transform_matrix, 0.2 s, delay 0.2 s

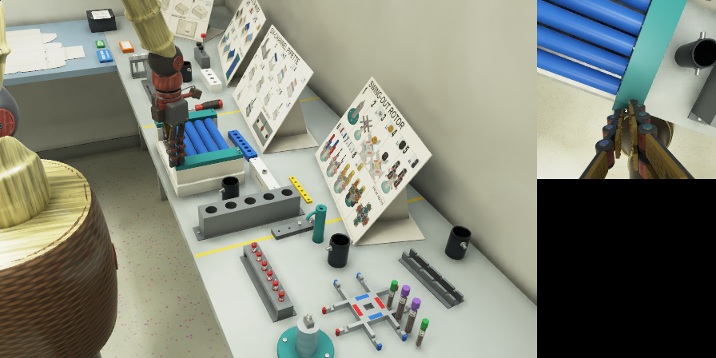R 401 296 125, -1 0 -100, 40 -91 0, 7. Base. Camera 205 -851 886, 31 75 -59, 93 -36 3
matrix: 0.915 0.404 -0.006 0.401 0.404 -0.915 0.002 0.296 -0.005 -0.004 -1.000 0.125; gripper: 0.007
base: 0.000 0.000 0.000

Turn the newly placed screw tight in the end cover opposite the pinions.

matrix: 0.898 -0.439 -0.001 0.401 -0.439 -0.898 0.002 0.302 -0.002 -0.002 -1.000 0.125; gripper: 0.005
